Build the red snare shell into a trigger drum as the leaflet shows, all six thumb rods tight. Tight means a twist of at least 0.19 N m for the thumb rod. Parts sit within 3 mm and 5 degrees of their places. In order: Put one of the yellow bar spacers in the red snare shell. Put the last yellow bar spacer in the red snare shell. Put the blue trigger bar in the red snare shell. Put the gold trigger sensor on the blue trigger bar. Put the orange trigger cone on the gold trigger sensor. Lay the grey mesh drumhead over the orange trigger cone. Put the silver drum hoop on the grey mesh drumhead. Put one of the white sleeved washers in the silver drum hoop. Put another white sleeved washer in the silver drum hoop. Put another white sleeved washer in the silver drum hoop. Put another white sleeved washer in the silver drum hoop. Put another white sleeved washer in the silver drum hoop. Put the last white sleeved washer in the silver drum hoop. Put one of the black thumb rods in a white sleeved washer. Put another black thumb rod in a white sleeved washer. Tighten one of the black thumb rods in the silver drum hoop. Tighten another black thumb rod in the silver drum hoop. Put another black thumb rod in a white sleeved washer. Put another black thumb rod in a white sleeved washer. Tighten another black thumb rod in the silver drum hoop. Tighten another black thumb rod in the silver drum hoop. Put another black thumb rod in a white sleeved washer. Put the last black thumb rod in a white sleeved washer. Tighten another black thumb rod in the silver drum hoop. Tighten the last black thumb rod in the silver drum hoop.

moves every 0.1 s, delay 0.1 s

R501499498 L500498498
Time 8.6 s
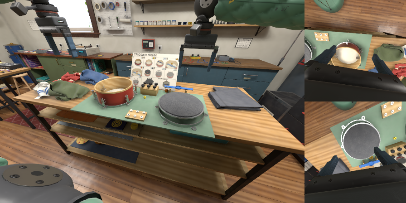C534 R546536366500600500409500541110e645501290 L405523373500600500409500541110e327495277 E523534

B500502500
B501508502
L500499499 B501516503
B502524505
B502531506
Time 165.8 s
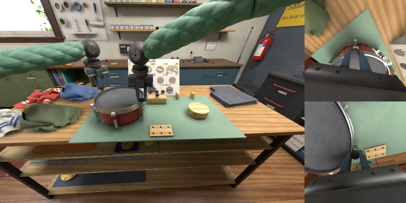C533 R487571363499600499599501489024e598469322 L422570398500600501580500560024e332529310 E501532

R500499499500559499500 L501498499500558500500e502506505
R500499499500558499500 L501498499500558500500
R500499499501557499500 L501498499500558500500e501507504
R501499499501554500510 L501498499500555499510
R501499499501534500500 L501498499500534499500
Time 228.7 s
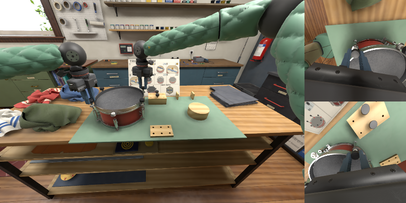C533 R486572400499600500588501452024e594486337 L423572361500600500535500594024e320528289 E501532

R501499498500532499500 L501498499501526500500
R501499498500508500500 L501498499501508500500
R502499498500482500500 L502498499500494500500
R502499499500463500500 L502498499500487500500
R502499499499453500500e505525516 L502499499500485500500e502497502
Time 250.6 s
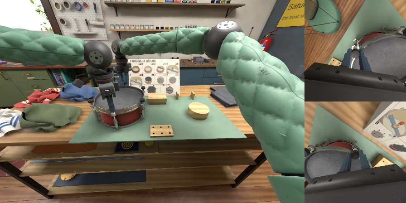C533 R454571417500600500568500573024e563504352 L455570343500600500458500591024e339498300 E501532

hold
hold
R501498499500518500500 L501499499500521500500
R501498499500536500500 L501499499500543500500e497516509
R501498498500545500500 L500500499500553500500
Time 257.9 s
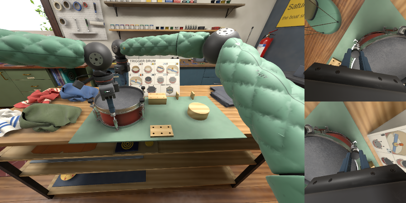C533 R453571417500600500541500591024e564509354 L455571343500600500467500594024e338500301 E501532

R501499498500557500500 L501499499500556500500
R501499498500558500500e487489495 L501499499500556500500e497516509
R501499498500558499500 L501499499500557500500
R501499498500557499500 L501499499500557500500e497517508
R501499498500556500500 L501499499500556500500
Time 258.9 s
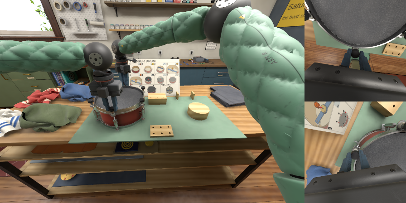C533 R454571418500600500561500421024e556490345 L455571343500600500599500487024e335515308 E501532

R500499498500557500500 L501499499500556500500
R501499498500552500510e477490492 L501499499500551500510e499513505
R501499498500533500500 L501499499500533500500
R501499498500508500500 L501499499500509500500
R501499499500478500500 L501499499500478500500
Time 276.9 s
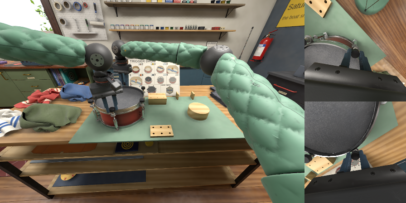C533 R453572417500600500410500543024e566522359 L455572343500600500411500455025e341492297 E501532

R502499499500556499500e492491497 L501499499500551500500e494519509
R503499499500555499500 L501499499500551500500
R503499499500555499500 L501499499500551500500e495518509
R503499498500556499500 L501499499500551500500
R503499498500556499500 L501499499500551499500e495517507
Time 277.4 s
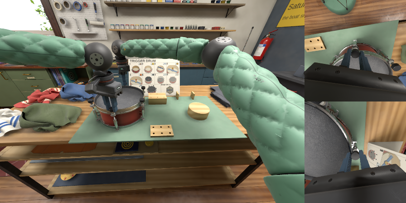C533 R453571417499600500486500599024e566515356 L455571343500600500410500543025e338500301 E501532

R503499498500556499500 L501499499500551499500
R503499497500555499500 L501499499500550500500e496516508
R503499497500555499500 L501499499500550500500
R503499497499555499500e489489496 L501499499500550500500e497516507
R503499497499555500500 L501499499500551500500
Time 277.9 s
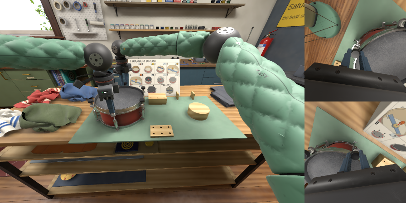C533 R453572417500600501576500565024e564508354 L455572343500600500479500598025e337507304 E501532

R503499496500556499500 L501499499500552500500e496515506
R503499496499555499500 L501499499500550499500
R502499496499555500500 L501499499500550499500e497515505
R502499496499555500500 L501499499500550500500
R502499496499551499510e484489494 L501499499501547500510e499513506
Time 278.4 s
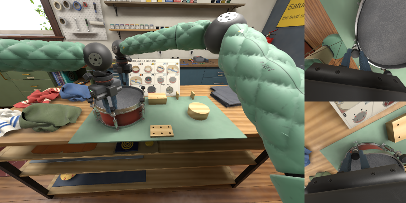C533 R454572417500600500595501470024e561499350 L455571343500600499566500575025e335513306 E501532

R502498496499532499500 L501499499501529500500
R501498497500508500500 L501499499500508500500
R501498499500482500500 L501499499500489500500
R501499500500463500500 L502499500500478500500
R501499500500455500500 L502499499500473500500e499497498
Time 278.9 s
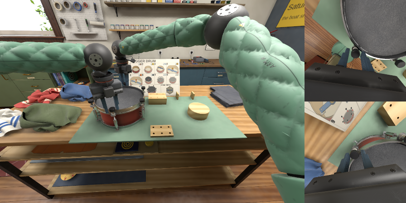C533 R454572417500600500587500452034e559495348 L455572343500600500582500558035e335516308 E501532

R501499499500453500500 L501498499500471500500
R501498498500453500500 L501498498500471500500
R502498499500457500466 L501498498500474500466e501497499
R501498499500472500500 L501499499500483500500
R501499499500488500500 L501499499500492500500
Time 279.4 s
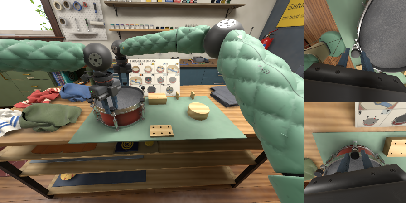C533 R454572417500600500596500529027e563503352 L455572343501600500545500589029e335512306 E501532

L501499499
hold
hold
R501499499500500500500
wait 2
R501499499500517500500e491500500 L501499499500517500500
R501499499500534500500 L501499499500534500500
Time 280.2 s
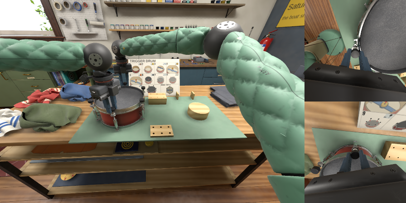C533 R454572417500600500595500532025e563504352 L455572343501600500543500590025e335512306 E501532

R501499499500542500500 L501499499500542500500e499512506
R502499499500541500500 L501499499501541500500
R502499499500537500500 L501499499501537500500
R502499499500533500500 L501499499500532500500e499510504
R502499499500531500500e488495497 L501499499500530500500
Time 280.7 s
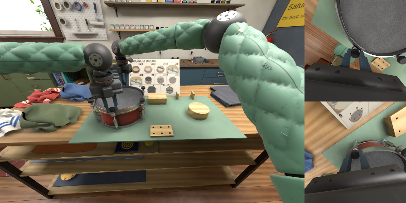C533 R454572417500600500593500464025e560498350 L455572343500600500591500540025e335516308 E501532

R502499499500530500500 L501499499501530500500
R502499499500530500500 L501499499500531500500
R502499499500530499500 L501499499500530500500e497510503
R502499499500530499500 L501499499500529500500
R502499498500529500500 L501499499500528500500
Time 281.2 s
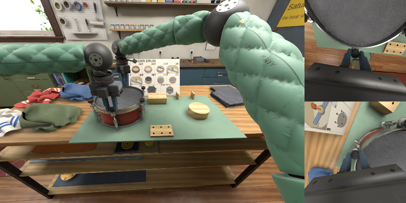C533 R454572417500600500561500421025e557493347 L455572343500600499599500487025e335519310 E501532

R502499498500519500500 L501499499500519500500
hold
hold
hold
R502499498500512500500 L501499499500512500500e498504500
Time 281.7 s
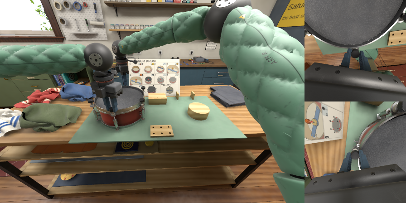C533 R454572417500600500543500410024e556490345 L455572343500600499594500467025e335521310 E501532

R502499498500524500500 L501499499500523500500
R502499498500529499500 L501499499500529499500
R502499498500527499500 L501499499500528499500e498510502
R501499498500518499500 L501499499500518500500
R502499498500508500500 L501499499501507500500
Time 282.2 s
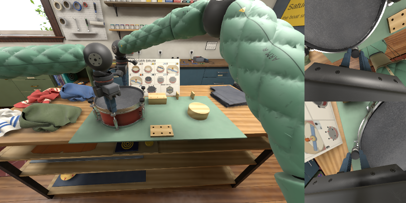C533 R454572417500600500506500400024e554487343 L455572343500600499574499433025e335523311 E501532

hold
L501499499500501500500
hold
hold
R501498499500500500500
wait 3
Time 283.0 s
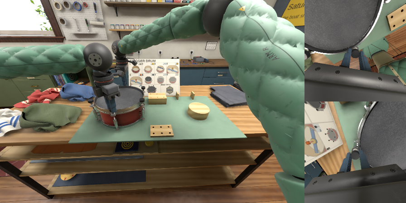C533 R454572417500600500502500400024e553486342 L455572343500600500572500431024e335523311 E501532

R501498499500500500514 L501499499500500500514
hold
hold
hold
hold
R502493498 L501492499
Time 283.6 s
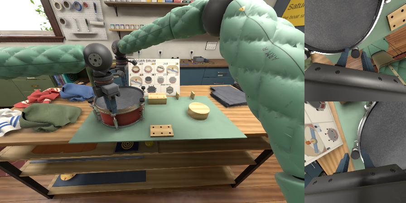C533 R454572417500600500502500400038e553486342 L455572343500600500572500431038e335523311 E501532

R502485498 L501484499
R504473497500501500500 L499474497
R507464495500501500540 L495465494501500500540e497491491
R517462490500500500540 L486463489501500500540e490493482
R528467484500500500540 L476467483500500500540e482500473
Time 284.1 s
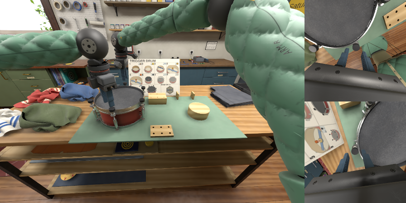C533 R456560416500600500502500400038e555482339 L453560342500600500572500431042e334520308 E501532

R534474482500500500538 L470474480499500500527
R532481482 L471481480
R526488486 L477488484500500501500
R518493491 L485493490
R510496495 L493496495
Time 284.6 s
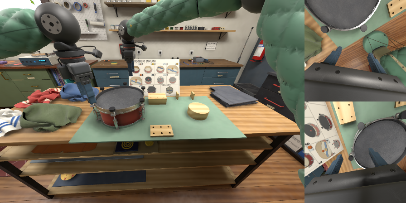C533 R470550409500600501502501400080e570473333 L439550334500600500572500431080e324522295 E501532

L498498498
hold
hold
hold
hold
L505501501500497500461
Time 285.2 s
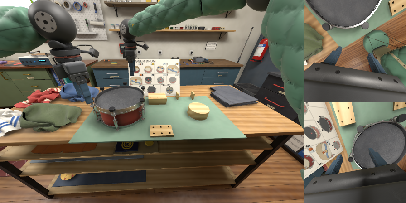C533 R471550408500600500502500400080e572472332 L438550333500600500572500431080e323522292 E501532

L509504504500493500500
L515508507500488500500e508496513
L519510510500485500500e511495517
L522512512500482500500e514494520
L523514512500481500500e514495521
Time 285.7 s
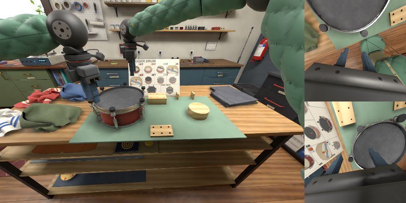C533 R471550408500600500502500400080e572472332 L444554337500600500584500446041e326520297 E501532

L522515511501482500500
L520515510501483500500
L517517508500486500500
L513518506500490500500
L508519503500494500500
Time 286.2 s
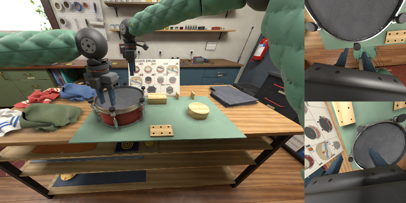C533 R471550408500600500502500400080e571472332 L454563342500600500596500473041e334517307 E501532

L503518500e500508505
L501514499e499507502
L501509498
L501505499
hold
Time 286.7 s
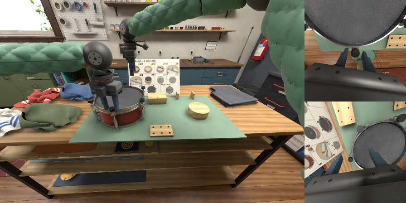C533 R471549408500600500502500400080e572472332 L455571343500600500597500476041e335519309 E501532

hold
L501499499501500500460
hold
hold
hold
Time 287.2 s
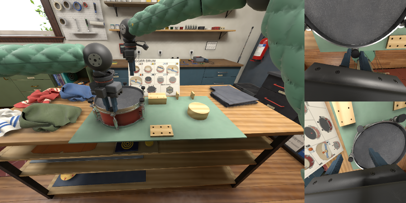C533 R471549408500600500502500400080e572472332 L455572343500600500597500476025e334520309 E501532

hold
hold
L501498499500506500500
L501498499500511500500
L501498499500509500500
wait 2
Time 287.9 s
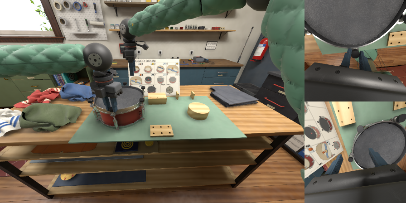C533 R471549408500600500502500400080e572472332 L455572343500600500595500468024e334521310 E501532

L501498498500501500514
hold
hold
hold
L501497499
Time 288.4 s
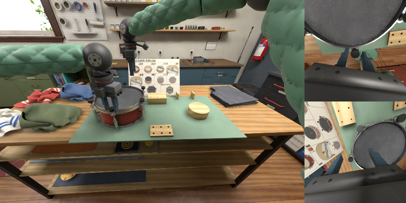C533 R471549408500600500502500400080e572472332 L455571343500600500594500467038e334521310 E501532

L501491500
L501483499
L499472497e500490495
L494464494500500500540e497489490
L483463488500500500540e489496481
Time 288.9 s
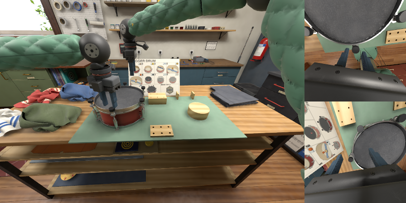C533 R471550408500600500502500400080e572472331 L454563342500600500594500466038e335518308 E501532

L474468482500500500534e481504473
L469476479e478509469
L472483480e480511472
L479489485
L487493490
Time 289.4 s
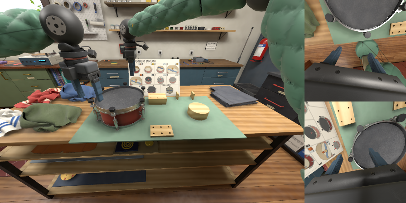C533 R471550408500600500502500400080e572472332 L441551334501600500594499466080e326518295 E501532

L495496496
L499497498
hold
hold
hold
hold
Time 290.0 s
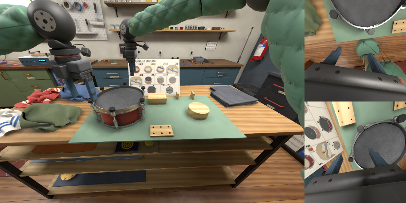C533 R471550408500600500502500400080e572472332 L438549333500600500594500466080e323520291 E501532

hold
hold
hold
hold
hold
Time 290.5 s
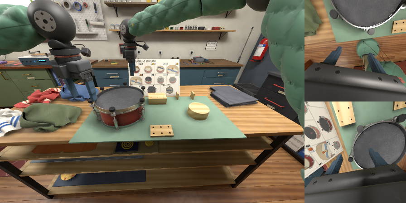C533 R471550408500600500502500400080e572472332 L438550333500600500594500466080e323520291 E501532

hold
hold
hold
hold
hold
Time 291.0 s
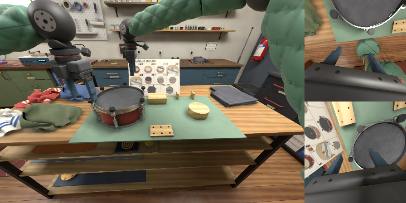C533 R471550408500600500502500400080e572472332 L438550333500600500594500466080e323520291 E501532

done
